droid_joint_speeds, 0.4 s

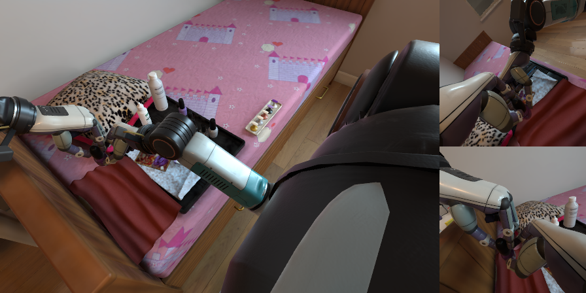R joints 2 12 -5 125 20 -57 60, 513 -112 192, 37 72 -59, 88 -47 -3, 2, tips 9 32 122, 16 64 123, 7 33 70, -8 29 64, -17 31 56. L joints 85 17 -88 82 102 -57 -42, 517 -106 226, 1 0 -100, 17 99 0, 11, tips 18 -30 121, 24 -62 123, 6 -51 121, -8 -30 74, -17 -31 65. Torso joints 299. Camera 116 -58 616, 36 -47 -81, -79 -61 0

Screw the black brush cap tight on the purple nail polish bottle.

[0.00, 0.00, 0.00, 0.00, 0.00, 0.00, 0.00, 1.00, 0.000, 0.000, 0.000, 0.000, 0.000, 0.000, 0.000, 0.000, 0.000, 0.000, 0.000, 0.000, 0.000, 0.000, 0.000, -0.02, -0.15, 0.08, -0.31, 0.26, -0.35, -0.69, 1.00, 0.001, -0.024, -0.016, -0.003, 0.018, -0.009, -0.001, 0.007, -0.002, 0.001, 0.003, -0.010, 0.001, 0.000, -0.008, -0.001]
